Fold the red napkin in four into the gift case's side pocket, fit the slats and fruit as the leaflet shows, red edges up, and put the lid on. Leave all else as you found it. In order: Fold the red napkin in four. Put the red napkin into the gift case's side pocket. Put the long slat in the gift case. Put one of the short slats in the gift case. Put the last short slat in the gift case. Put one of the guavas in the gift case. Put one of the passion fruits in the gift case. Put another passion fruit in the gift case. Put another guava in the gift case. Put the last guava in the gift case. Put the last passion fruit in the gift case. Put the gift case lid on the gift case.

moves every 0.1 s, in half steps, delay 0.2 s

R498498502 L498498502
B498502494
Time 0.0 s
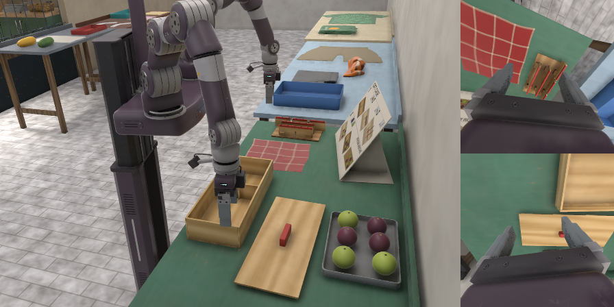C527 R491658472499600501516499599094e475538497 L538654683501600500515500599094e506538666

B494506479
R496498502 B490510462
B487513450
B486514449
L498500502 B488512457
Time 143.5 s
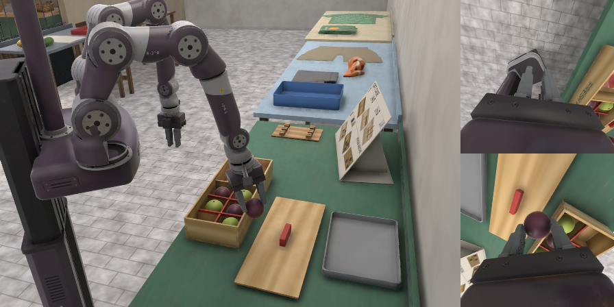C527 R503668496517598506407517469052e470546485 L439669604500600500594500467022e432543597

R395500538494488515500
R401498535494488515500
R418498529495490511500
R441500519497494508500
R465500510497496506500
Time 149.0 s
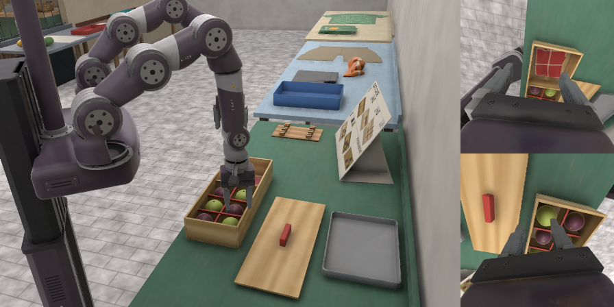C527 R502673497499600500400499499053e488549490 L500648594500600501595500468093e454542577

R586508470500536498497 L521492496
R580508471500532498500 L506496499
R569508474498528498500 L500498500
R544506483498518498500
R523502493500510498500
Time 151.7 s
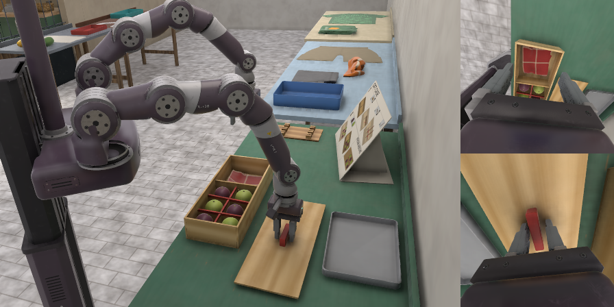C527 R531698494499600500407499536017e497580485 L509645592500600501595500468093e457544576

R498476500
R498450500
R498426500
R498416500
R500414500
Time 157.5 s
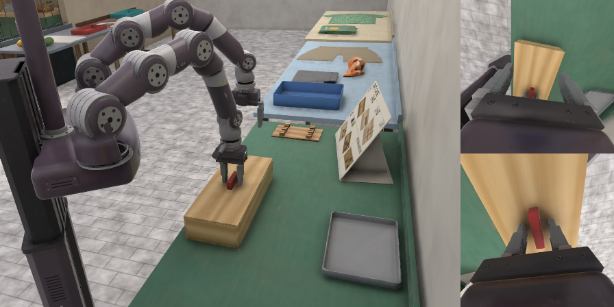C527 R493676545500600499405500532045e470555521 L509645592500600501595500468093e457544576

R482426450
R477432437500500502505
R480450445
R486470462
R494486481
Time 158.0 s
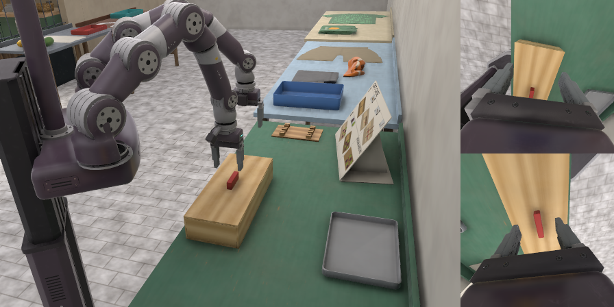C527 R490657534500600500405500533070e466537511 L508645592500600500595500468093e457544576

R497494494
hold
hold
hold
hold
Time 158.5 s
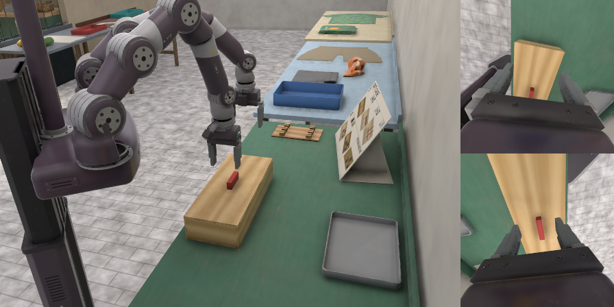C527 R489655531500600500405500532070e466535510 L509645592500600501595500468093e457544576

hold
hold
hold
hold
hold
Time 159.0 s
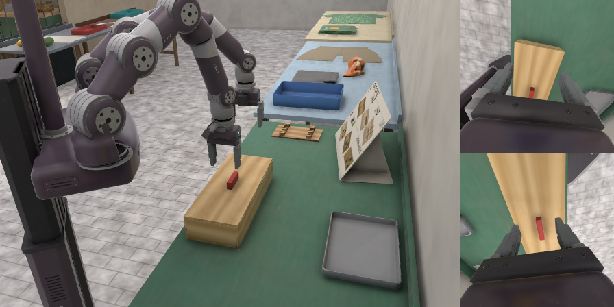C527 R488655531500600500405500532070e466535510 L509645592500600501595500468093e457544576

hold
hold
hold
hold
hold
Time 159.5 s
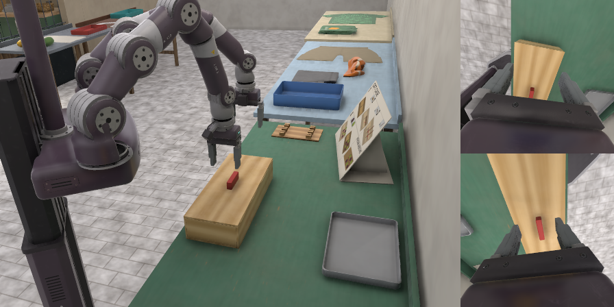C527 R488655531499600500405500532070e466535510 L509645592500600501595500468093e457544576

done
